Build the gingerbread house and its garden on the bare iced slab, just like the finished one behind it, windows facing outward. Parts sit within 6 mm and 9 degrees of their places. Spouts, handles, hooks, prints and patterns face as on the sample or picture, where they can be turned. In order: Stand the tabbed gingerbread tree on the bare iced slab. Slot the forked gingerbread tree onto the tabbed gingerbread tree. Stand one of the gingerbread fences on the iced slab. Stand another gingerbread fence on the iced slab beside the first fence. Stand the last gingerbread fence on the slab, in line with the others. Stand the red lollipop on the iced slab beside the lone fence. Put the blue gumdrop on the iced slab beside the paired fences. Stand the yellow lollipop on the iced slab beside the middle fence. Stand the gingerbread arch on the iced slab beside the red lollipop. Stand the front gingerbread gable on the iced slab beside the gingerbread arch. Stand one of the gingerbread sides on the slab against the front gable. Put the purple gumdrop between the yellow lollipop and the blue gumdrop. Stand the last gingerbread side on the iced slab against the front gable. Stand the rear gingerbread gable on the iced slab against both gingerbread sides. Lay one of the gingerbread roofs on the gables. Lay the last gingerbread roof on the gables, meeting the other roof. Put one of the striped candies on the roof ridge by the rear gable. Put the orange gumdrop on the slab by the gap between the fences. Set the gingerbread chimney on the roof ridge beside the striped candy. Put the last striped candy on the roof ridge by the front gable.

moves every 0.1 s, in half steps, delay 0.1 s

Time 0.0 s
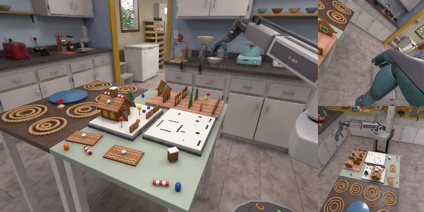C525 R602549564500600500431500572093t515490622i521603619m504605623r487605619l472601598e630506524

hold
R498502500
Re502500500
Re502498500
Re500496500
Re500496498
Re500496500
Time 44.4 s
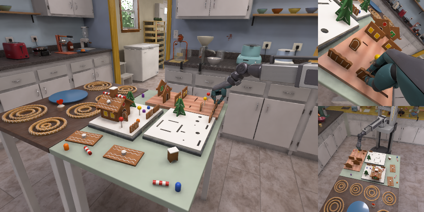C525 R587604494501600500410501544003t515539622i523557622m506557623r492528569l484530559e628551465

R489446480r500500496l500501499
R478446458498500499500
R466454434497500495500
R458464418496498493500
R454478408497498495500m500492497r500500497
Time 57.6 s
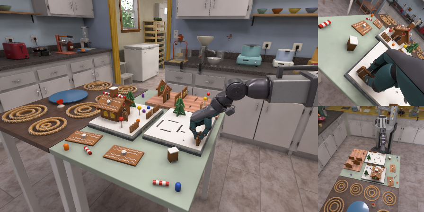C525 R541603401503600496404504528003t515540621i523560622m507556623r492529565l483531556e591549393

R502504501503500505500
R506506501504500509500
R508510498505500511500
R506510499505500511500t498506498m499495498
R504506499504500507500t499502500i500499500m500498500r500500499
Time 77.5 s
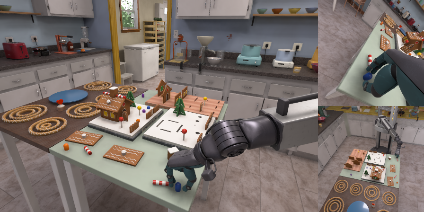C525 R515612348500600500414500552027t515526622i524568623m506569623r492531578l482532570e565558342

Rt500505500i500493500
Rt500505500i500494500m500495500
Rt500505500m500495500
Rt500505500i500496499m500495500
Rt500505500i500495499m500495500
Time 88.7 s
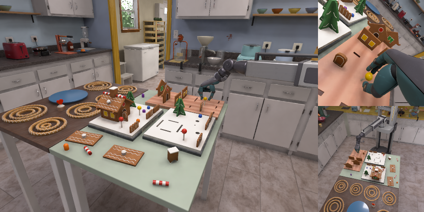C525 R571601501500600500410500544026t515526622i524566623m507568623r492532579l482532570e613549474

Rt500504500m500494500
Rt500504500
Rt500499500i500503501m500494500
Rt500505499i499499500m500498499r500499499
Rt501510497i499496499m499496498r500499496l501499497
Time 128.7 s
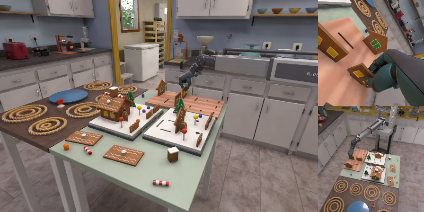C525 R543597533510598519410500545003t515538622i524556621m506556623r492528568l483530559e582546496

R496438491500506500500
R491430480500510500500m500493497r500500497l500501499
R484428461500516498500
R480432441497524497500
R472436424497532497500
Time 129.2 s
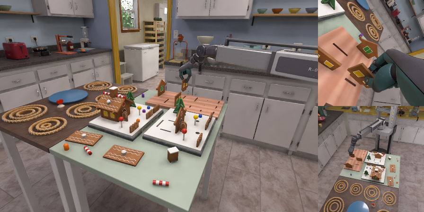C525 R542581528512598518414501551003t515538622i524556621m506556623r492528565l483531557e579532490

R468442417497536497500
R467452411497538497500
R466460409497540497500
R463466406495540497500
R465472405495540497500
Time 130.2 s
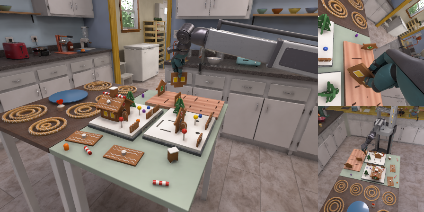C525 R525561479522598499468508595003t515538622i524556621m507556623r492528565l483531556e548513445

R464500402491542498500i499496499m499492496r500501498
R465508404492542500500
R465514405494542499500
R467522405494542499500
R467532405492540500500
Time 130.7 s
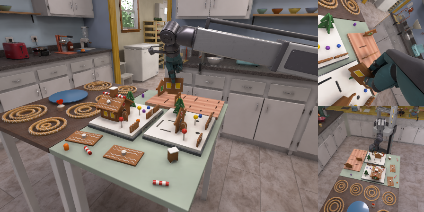C525 R515562453519597486507513599003t516538622i524557622m506555623r492528564l483531556e532512425

R469546411492538500500
R471560423494534499500
R477578440494526501500
R484588457496520501500
R493586477496510501500
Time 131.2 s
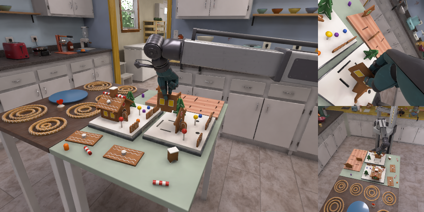C525 R508575430512597477538517591003t516538622i524557622m506555623r492528564l483531556e519523411

R499576494
R500556502
R501536504
R501516504
hold
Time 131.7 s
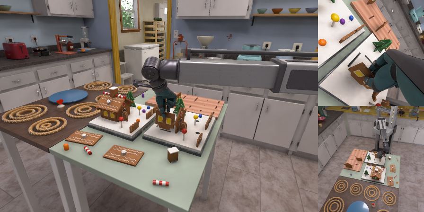C525 R507593427511596475542518589003t516538622i524557622m506555623r492528564l483531556e518538409

hold
hold
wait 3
Rt500510496i499495499
hold
hold
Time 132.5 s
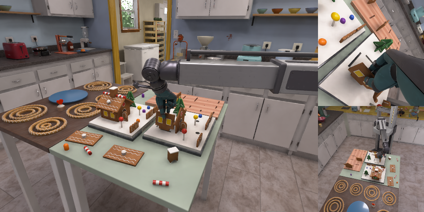C525 R507594427511596475542519589003t515538622i523556622m506555623r492528564l483531556e518539409

R507500504499494502500
R513502503497490507500
R513502503499492506500
R507504503
R503504503500498500500
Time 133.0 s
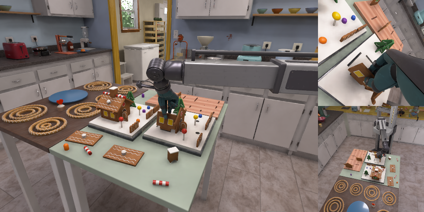C525 R508594427509596475536520591003t515538622i523556621m506555622r492528564l483531556e522539409

R501504504
R501504506
hold
R503502505
R503502503
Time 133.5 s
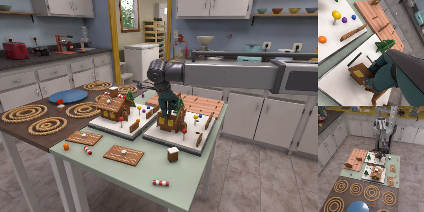C525 R509595428509596475536520591003t515538622i523556621m506555622r492528564l483531556e522540410

R500502498507500496500
R496502491513500493500
R496502493511500495500
hold
R500500502
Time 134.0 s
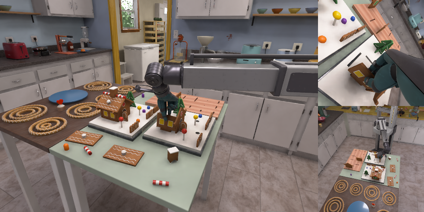C525 R508596427512598482536513592003t515538622i523556621m506555622r492528564l483531556e520542406

hold
hold
hold
R500502498503500497500
R497506495509500494500t499511496
R496508493511500493500
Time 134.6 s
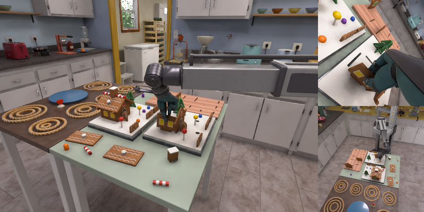C525 R508596426514598483536511593003t515538622i523556621m506555622r492528564l483531556e520542405

R497510495511500495500t499508497i500497499m500495497
R497506497t500503499i500499500m500498499r500500499
R500500500t501500500i500501500m500501500r499500500
Rt500499500r499500500
R500498502i500501500m500501500r500500499
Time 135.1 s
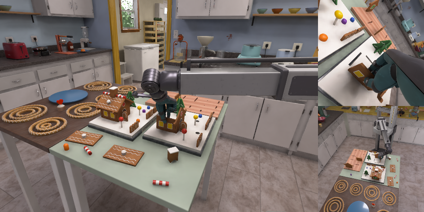C525 R508598425516598490537504593005t516536623i524557622m506556623r492528564l483531556e517545401

Rt500499500i500501501m500501500r501500500
Rt500497500i500503501m500503500
Rt500494499i500506501m500507500r500500503l500499504
Rt500494499i500507501m500508500r499500503l499500505
Rr499502507l499501509
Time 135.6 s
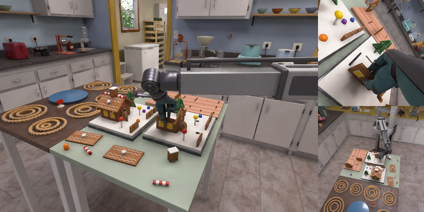C525 R507598425516598489537504593014t515532622i524562623m506561623r493528566l483531558e517545401

Ri500503500m500503500r499501506l500500507
R500498502l501500506
R500484502m500501500r500501503l500500505
R500470502r500501503l500502505
R502460501r500501503
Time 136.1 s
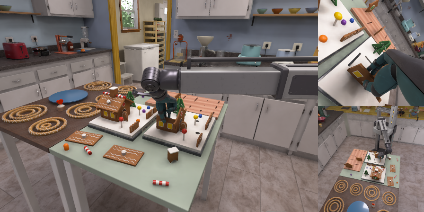C525 R507596425516598489537504593022t515529622i524566623m506566623r492530575l482531567e517544401

R502458501r499501502l500501502
R500466502l500500501
R500476502
R500488502
hold
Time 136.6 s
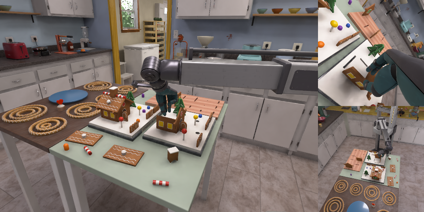C525 R508587425516598489537504593022t515529622i524566623m506566623r491531578l481532570e518536401

hold
hold
B503497500
B509491500
B516483500
B523477500
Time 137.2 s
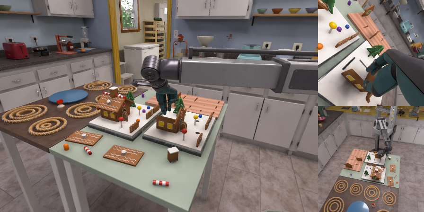C525 R508587430516598490537504593022t515529622i524566623m506566623r491531578l481532570e518536406

B529471501
B533466501
B538461501
R501500504 B542458500
B546454501
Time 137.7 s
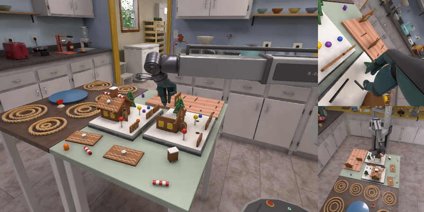C525 R509587452516598490536504593022t515529622i524566623m506566623r491531578l481532570e519536425

B547451501
B549449501
B549449501
B549451501
B548452500
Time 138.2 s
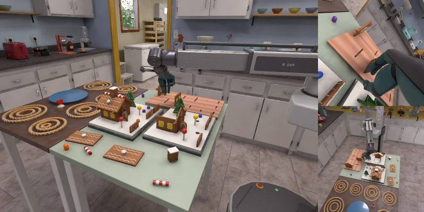C525 R510587489516598489536504593022t515529622i524566623m506566623r491531578l481532570e520536461

B545454500
B541457501
B538461501
B534466501
B528472500
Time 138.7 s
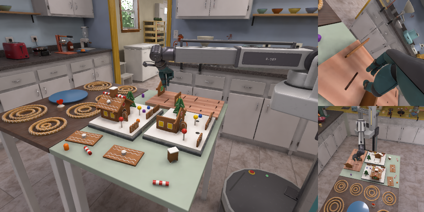C525 R511587520516598489536504593022t515529622i524566623m506566623r491531578l481532570e521536493

B522477500
B516484500
B509491501
hold
hold
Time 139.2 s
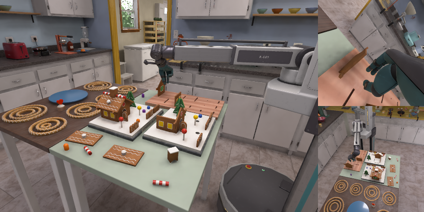C525 R511587533517598489536504593022t515529622i524566623m506566623r491531578l481532570e522536508

hold
hold
hold
R493482504500494502500t500498500i500503499m500503500
R483468506500484502500t500495500i500506499m500506500
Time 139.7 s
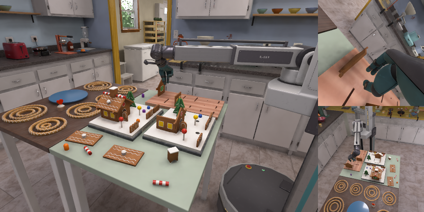C525 R511587533516598490535504593022t515529622i524566623m506566623r491531578l481532570e522536508

R466470512503470503500m500505500
R448484516504456507500i500503500
R441498518502448510500
R441510518502448510500
R439520521500448510500
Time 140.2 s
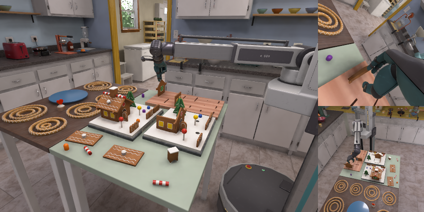C525 R499582536514599497501503600032t515524622i524571623m506572623r491531578l481532570e521532507

R439526521501446512500
R441532520501446512500
R441538520498446511500
R439548521496448511500
R443556522496450511500
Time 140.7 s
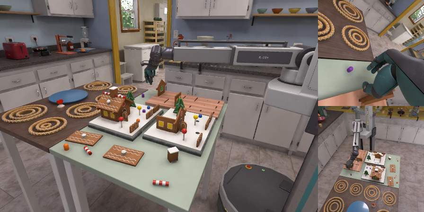C525 R483591541506600501454502589032t515524622i524571623m506572623r491531578l481532570e521538513

R455560517496460509500
R468560512497470507500
R481548509499482504500
R493534504
R499516502499498502500
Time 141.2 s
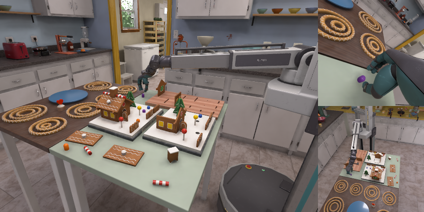C525 R473604544501600501431500573032t515524622i524571623m506572623r491531578l481532570e519551521

hold
hold
hold
R500514502t500502500i500498500m500498500
R500528502t500504500i500499500
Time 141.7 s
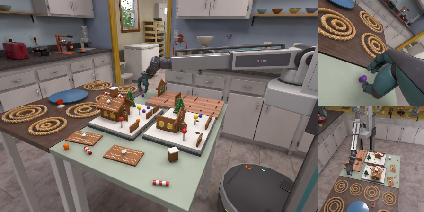C525 R473607543500600500431500572032t515524622i524571623m506571623r491531578l481532570e520554522

R500530502t500501500i500501500m500499500
R500524502i500501500
Rt500504499i500497500m500497499r500499498l501500499
Rt500500501i500500501m500499500r501500500l501500501
R500500502t500501500i500497500m500498500r500500501
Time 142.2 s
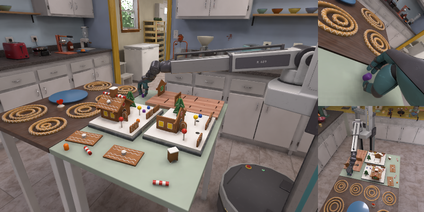C525 R473612543500600500431500572026t515528621i524569623m506569622r491531577l482532570e520558522

Rt500503501i500495500m500496501r500500501
Ri500491499
Rt500504500m500495500l500501500
Rt500505500i500494499m500494500r500500499
Rt500505500m500494500
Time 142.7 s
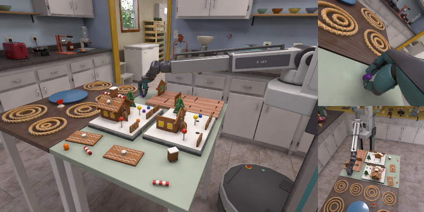C525 R473612543500600500431500572016t515531622i524561623m506563623r491531579l482532571e519559522

Rt500502500i500501500m500495500
Rt500502499i500501500m500499499
Rt500507497i499498500m500497498r500499498l501500499
Rr500499496l502499496
Rt500504499i500498500
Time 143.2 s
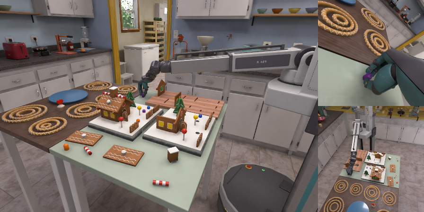C525 R473612543500600500431500572012t515534622i523561623m506561623r491531578l482532570e519559522

Rt500504499r500499496l501499496
Rt500505499r500499496l501499497
Rt500506498r500499496l501500497
Rt500507498i499497499m500495498r500499496l501500497
R502496501r500499496
R502484501
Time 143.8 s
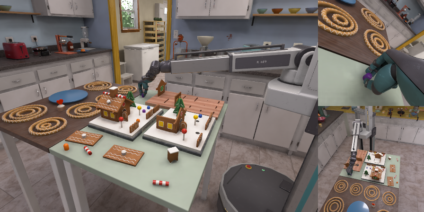C525 R473612543500600500431500572012t515534622i524561623m507560623r492529572l483531563e519559522

R504470499
R513454487
R526442471498502500500r500500498l501500500
R540440451498504499500
R551444437497504497500
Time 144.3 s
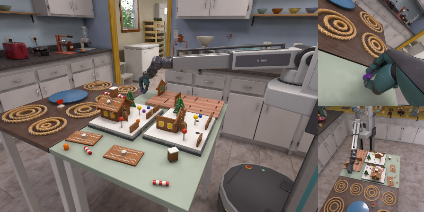C525 R476603540500600500431500573012t515534622i523561622m507560623r492529570l483531561e523551519

R559448428497504497500t500508498r500500497l500500499
R562454426497504497500t500509497i500496499m499494498l500500498
R564458425495504497500r500500496
R564462423495504497500l501500498
R564466423496504499500r500500497
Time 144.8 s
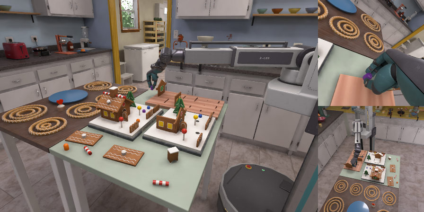C525 R491590521502600497434503575011t515534622i524560622m506560623r492529567l483531559e537539503

R566470423497504497500
R565472421497504497500
R565474421495504497500
R567478420495504497500r499500498
R567480420495504497500
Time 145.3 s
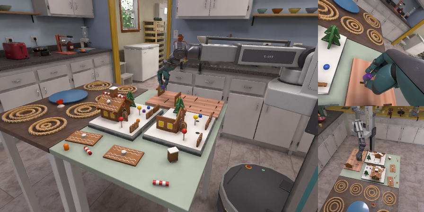C525 R511581498503600494437507578011t515534622i524560622m506560623r492528565l483531557e556530481

R567484418495504497500
R567488418495504497500
R567494418495504495500
R567498418495506495500
R567506418
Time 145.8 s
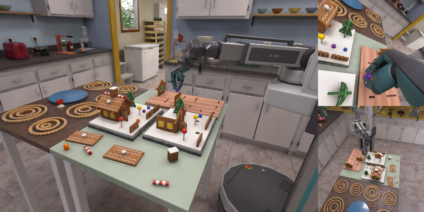C525 R527578478505600491440510580011t515534622i524560622m506560623r492528565l483531557e569528467

R567512420495504497500
R564524423495504497500
R561538426495504497500
R553558436495504497500
R542574451
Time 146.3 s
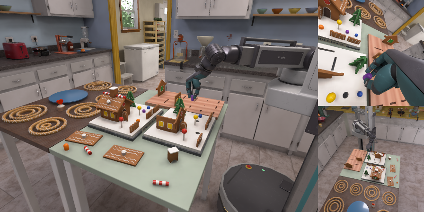C525 R544583457506599488444513582011t515534622i524560622m506560623r492528565l483531557e584531451

R526578471
R511572487
R503554497
R500536502
R501518504
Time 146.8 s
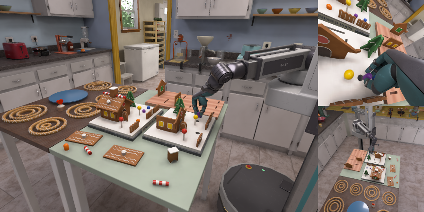C525 R551602449507599487445514582011t515534622i524560622m506560623r492528565l483531557e589546445

hold
hold
hold
R495500495501500496500
R489504490500500492500
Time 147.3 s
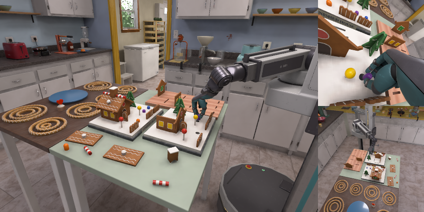C525 R551604449508599487445515582011t515534622i524560622m506560623r492528565l483531557e588548445

R492506494501500494500
R496506501
R499504504
R497502507
R497502507
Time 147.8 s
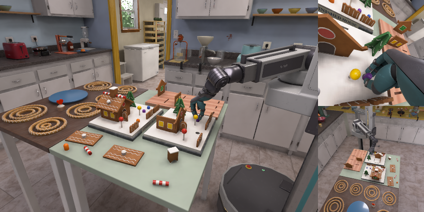C525 R549606448510599488445516582011t515534622i524560622m506560623r492528565l483531557e585549444

R499502504500500502500
R502502500507500504500
R503504497513500509500
R502502500510500506500
hold
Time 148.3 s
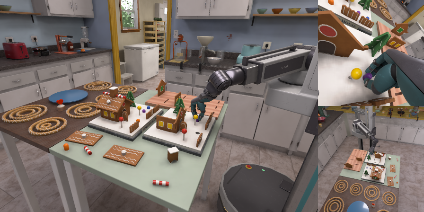C525 R549607448506600493445509583011t515534622i524560622m506560623r492528565l483531557e587550442

R500500502
hold
hold
hold
R500502502505500503500
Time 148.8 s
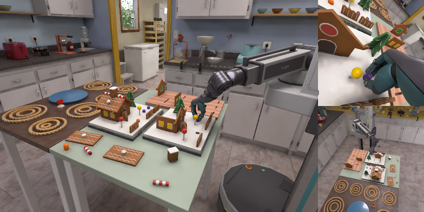C525 R549607448506600494445509583011t515534622i524560622m506560623r492528565l483531557e587551441

R502504500510500506500
R503504497510500508500
R504502499510500508500t500506498m500495498l500501500
Rt500502500i500499500m500498500r500500499l501500500
Rt500499500i500501500m500501500r500500501l500500501
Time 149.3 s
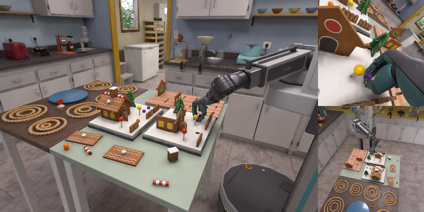C525 R550608447501600502445499583011t515534622i524560622m506560623r492528564l483531557e590553438

Rr500500501l500499500
Ri500501500m500501500
Rt500499500i500501500m500501500r500500499
Rt500497500i500503500m500503500
Rt500493499i500508500m500509499r500500503l501500503
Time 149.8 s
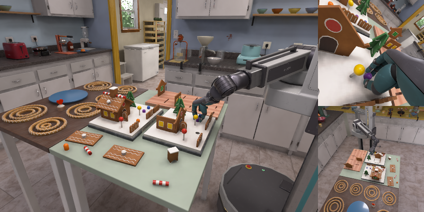C525 R550608447501600502445499583015t515532622i524562622m506562623r492528565l482530557e590554437

Rt500492500i500510501m500509500r500501506l500501508
Rm500507500
Rr499503506
R500496502i499500500r499502505l500500505
R499478504r499502506l500500505
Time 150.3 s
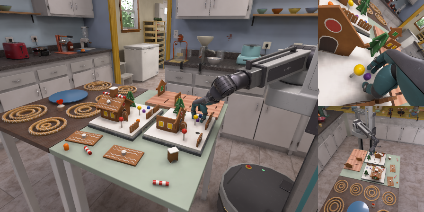C525 R550607447501600502445499583033t515524622i524572623m506572623r492531574l482531565e590553437

R498458509500498500500
R489440531501492498500l500501502
R481434558503486495500t500503500i500497500m500497500l500502503
R473442578503480493500t500506500i500494500m500494500
R470456589504476493500t500505499i500496500m500497499r500499499l501501501
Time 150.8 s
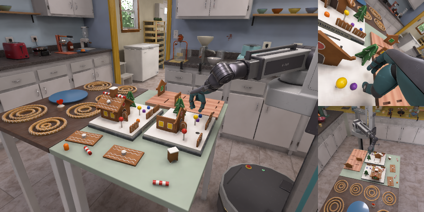C525 R547595455503600503439499579031t515525622i523570623m506570623r491532578l482532570e589544443

R467470596507476494500t500501500m500498500r500499500
R466478600507476494500t500500499i500499500m500499500
R466484600507474494500t500504499i500496499m500496499r500500498
R466490600507474494500t500501500i500499500m500499500r500500499l500500501
R466496600509474494500t500501500i500499500m500499500
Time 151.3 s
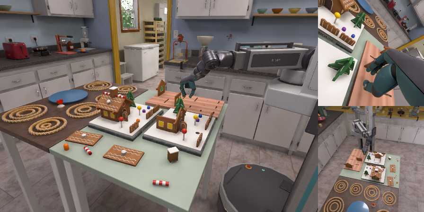C525 R538588481508599510422500563020t515530621i523564623m506565622r491531578l482532570e583537464

R465502597509476496500t500499501i500502500m500501500
R469508587507478496500
R478512571505482497500
R485514549504488499500
R490514529502494501500
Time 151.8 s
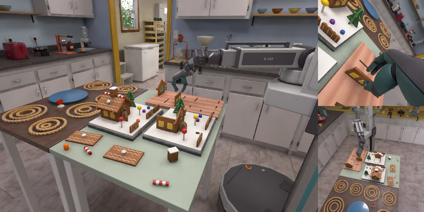C525 R531589503510598517411501546022t515529622i523566623m506566622r491531578l482532570e577538484

R497510513
R499504504500498500500
hold
hold
R500512502t500502500m500499500
